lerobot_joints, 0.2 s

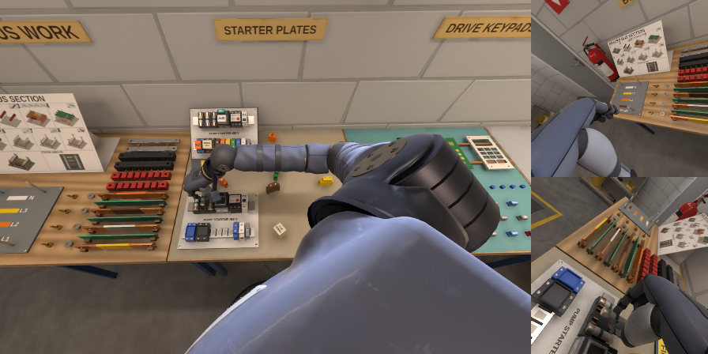R joints 25 39 -49 104 44 -54 0, 482 -123 90, 0 -1 -100, 70 72 0, 1, tips 16 36 124, 17 58 125, 6 45 63, -10 43 56, -22 42 51. L joints 43 60 -11 118 62 -101 30, 495 359 431, 0 0 -100, -100 0 0, 96, tips 15 12 123, 21 -106 124, 4 -106 125, -13 -107 122, -28 -104 102. Torso joints 910. Base. Head -44 57. Camera 101 -48 727, 39 -37 -84, -69 -72 0
{"right_j1.pos": 25.2, "right_j2.pos": 39.2, "right_j3.pos": -49.3, "right_j4.pos": 103.8, "right_j5.pos": 43.7, "right_j6.pos": -54.1, "right_j7.pos": 0.4, "right_grip.pos": 1, "right_thumb_x.pos": 15.8, "right_thumb_y.pos": 35.8, "right_thumb_z.pos": 124.0, "right_index_x.pos": 16.8, "right_index_y.pos": 58.5, "right_index_z.pos": 125.0, "right_middle_x.pos": 6.4, "right_middle_y.pos": 45.0, "right_middle_z.pos": 63.2, "right_ring_x.pos": -10.2, "right_ring_y.pos": 42.6, "right_ring_z.pos": 56.0, "right_little_x.pos": -21.9, "right_little_y.pos": 41.6, "right_little_z.pos": 51.1, "left_j1.pos": 43.3, "left_j2.pos": 60.1, "left_j3.pos": -10.5, "left_j4.pos": 117.7, "left_j5.pos": 61.9, "left_j6.pos": -100.8, "left_j7.pos": 29.6, "left_grip.pos": 100, "left_thumb_x.pos": 15.0, "left_thumb_y.pos": 12.0, "left_thumb_z.pos": 123.1, "left_index_x.pos": 21.1, "left_index_y.pos": -105.6, "left_index_z.pos": 124.2, "left_middle_x.pos": 4.0, "left_middle_y.pos": -106.2, "left_middle_z.pos": 125.3, "left_ring_x.pos": -12.6, "left_ring_y.pos": -106.9, "left_ring_z.pos": 121.5, "left_little_x.pos": -28.1, "left_little_y.pos": -104.4, "left_little_z.pos": 102.2, "t1.pos": 909.9, "forward.pos": 0.0, "left.pos": 0.0, "turn_left.pos": 0.0, "pan.pos": -44.0, "tilt.pos": 57.5}

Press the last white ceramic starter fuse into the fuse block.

{"right_j1.pos": 25.5, "right_j2.pos": 37.7, "right_j3.pos": -50.8, "right_j4.pos": 99.2, "right_j5.pos": 45.2, "right_j6.pos": -51.1, "right_j7.pos": -3.9, "right_grip.pos": 0, "right_thumb_x.pos": 19.8, "right_thumb_y.pos": 52.8, "right_thumb_z.pos": 118.0, "right_index_x.pos": 18.8, "right_index_y.pos": 43.5, "right_index_z.pos": 119.1, "right_middle_x.pos": 6.4, "right_middle_y.pos": 45.0, "right_middle_z.pos": 63.1, "right_ring_x.pos": -10.6, "right_ring_y.pos": 42.1, "right_ring_z.pos": 55.7, "right_little_x.pos": -21.5, "right_little_y.pos": 41.6, "right_little_z.pos": 51.0, "left_j1.pos": 43.2, "left_j2.pos": 60.1, "left_j3.pos": -10.4, "left_j4.pos": 117.8, "left_j5.pos": 62.0, "left_j6.pos": -100.8, "left_j7.pos": 29.7, "left_grip.pos": 100, "left_thumb_x.pos": 15.0, "left_thumb_y.pos": 12.0, "left_thumb_z.pos": 123.1, "left_index_x.pos": 21.1, "left_index_y.pos": -105.6, "left_index_z.pos": 124.2, "left_middle_x.pos": 4.0, "left_middle_y.pos": -106.2, "left_middle_z.pos": 125.3, "left_ring_x.pos": -12.6, "left_ring_y.pos": -106.9, "left_ring_z.pos": 121.5, "left_little_x.pos": -28.1, "left_little_y.pos": -104.4, "left_little_z.pos": 102.2, "t1.pos": 910.0, "forward.pos": 0.0, "left.pos": 0.0, "turn_left.pos": 0.0, "pan.pos": -44.0, "tilt.pos": 57.5}
